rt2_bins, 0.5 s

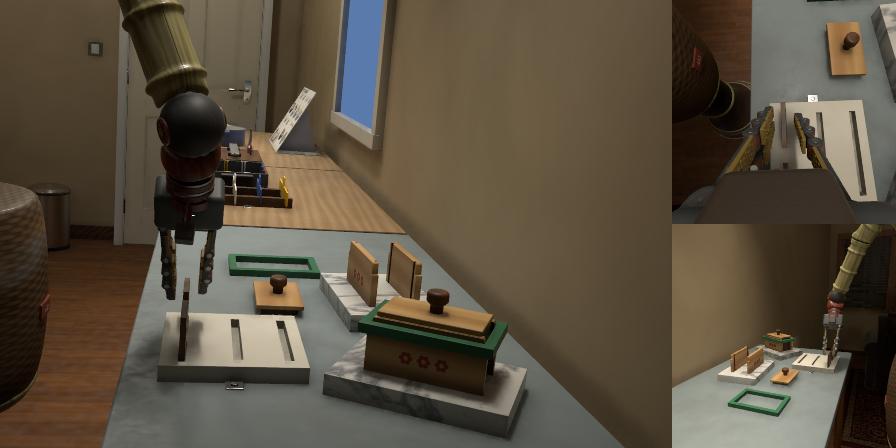R 446 -187 91, -1 48 -88, 100 4 1, 32. Camera 501 -1336 439, 13 97 -21, 99 -12 8

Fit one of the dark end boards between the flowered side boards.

0 128 128 121 128 128 127 216
